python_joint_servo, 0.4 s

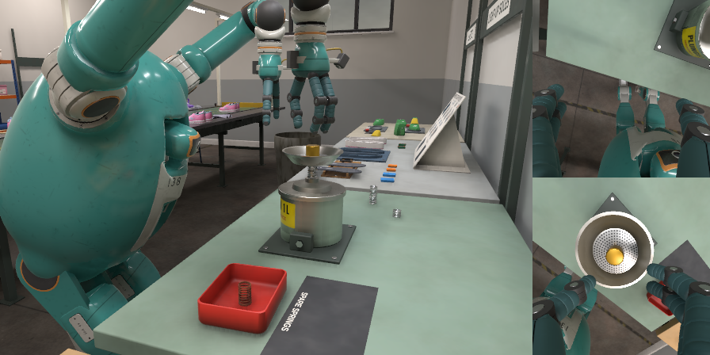R joints 143 61 -96 107 122 -83 128, 438 -91 247, 0 0 -100, 54 -84 0, 59, tips 0 -39 145, 12 38 146, -12 38 146. L joints 148 73 -96 129 -56 80 -10, 340 135 239, -1 0 -100, 0 -100 0, 126, tips 0 75 146, 12 -74 146, -12 -74 146. Torso joints 413. Base. Camera 440 -880 333, -10 97 -24, 99 11 -1
right.servo_j([2.497, 1.057, -1.684, 1.860, 2.121, -1.448, 2.227])
right.gripper.move(0.059)
right.move_thumb(0.000, -0.039, 0.145)
right.move_index(0.012, 0.038, 0.146)
right.move_middle(-0.012, 0.038, 0.146)
left.servo_j([2.580, 1.281, -1.676, 2.257, -0.978, 1.405, -0.172])
left.gripper.move(0.126)
left.move_thumb(0.000, 0.075, 0.146)
left.move_index(0.012, -0.074, 0.146)
left.move_middle(-0.012, -0.074, 0.146)
torso.move(0.413)
base.move(0.000, 0.000, 0.000)

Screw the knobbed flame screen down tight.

right.servo_j([2.551, 1.297, -1.685, 2.008, 2.149, -1.531, 2.166])
right.gripper.move(0.074)
right.move_thumb(0.000, -0.046, 0.145)
right.move_index(0.012, 0.046, 0.146)
right.move_middle(-0.012, 0.045, 0.147)
left.servo_j([2.579, 1.281, -1.677, 2.257, -0.979, 1.405, -0.173])
left.move_middle(-0.012, -0.073, 0.146)
